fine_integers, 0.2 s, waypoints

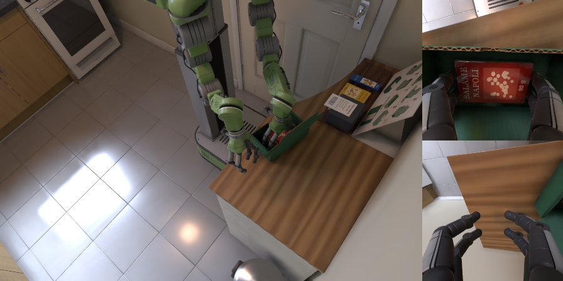R 441 -391 933, 33 -17 -93, 7 98 -16, 42, tips 18 -29 146, 18 29 147, -18 29 147, -18 -29 147. L 442 -157 816, 0 -1 -100, 24 97 -1, 125, tips 19 72 147, 18 -69 147, -18 -70 147, -18 71 146. Base. Camera 773 -762 1962, -42 31 -85, 75 64 -14
44054,-39109,93322,572,27917,-2402,4175,1840,-2887,14612,1842,2888,14697,-1842,2928,14687,-1842,-2869,14665,44183,-15664,81633,-3799,-31179,92,12532,1891,7233,14710,1842,-6900,14705,-1842,-6952,14697,-1842,7129,14634,0,0,0

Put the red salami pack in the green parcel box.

44053,-39115,93323,570,27917,-2410,4170,1840,-2935,14625,1842,2869,14716,-1842,2918,14611,-1842,-2884,14703,44154,-15465,81653,-3802,-31180,130,11067,1891,6008,15052,1842,-4883,15080,-1842,-4915,15131,-1842,4907,15099,-3,-17,0
